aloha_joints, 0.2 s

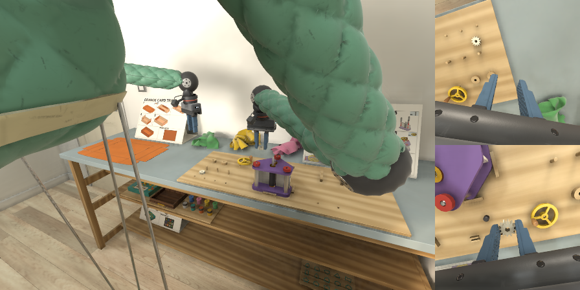R joints 29 29 -40 96 40 -99 40, 745 -198 127, 1 0 -100, 4 100 0, 26. L joints 66 38 -90 103 67 -79 36, 713 115 190, 0 0 -100, 51 86 0, 34. Torso joints 945. Base. Camera -77 -389 458, 84 41 -36, 42 -91 -5
[1.144, 0.672, -1.576, 1.799, 1.170, -1.381, 0.627, 0.31, 0.502, 0.510, -0.699, 1.674, 0.693, -1.733, 0.704, 0.24, 0.945, 0.000, 0.000, 0.000]

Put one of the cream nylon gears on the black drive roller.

[1.145, 0.672, -1.576, 1.799, 1.171, -1.382, 0.627, 0.31, 0.472, 0.599, -0.701, 1.795, 0.753, -1.749, 0.637, 0.00, 0.945, 0.000, 0.000, 0.000]
